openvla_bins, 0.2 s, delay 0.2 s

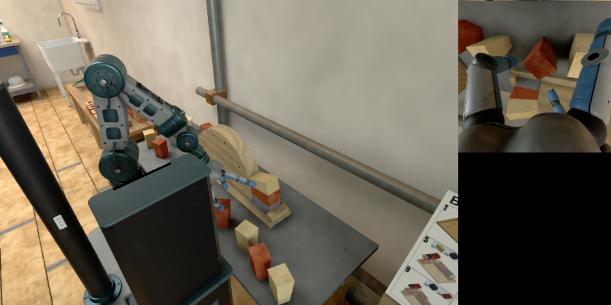R -23 158 999, 42 77 47, 11 -56 82, 88, tips 0 -54 157, 124 0 138, 0 53 157, -124 0 138. Base. Camera 821, -7 -83 -56

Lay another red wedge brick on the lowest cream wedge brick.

128 129 128 129 128 127 140 128 128 128 128 128 128 128 128 128 128 128 128 128 128 128
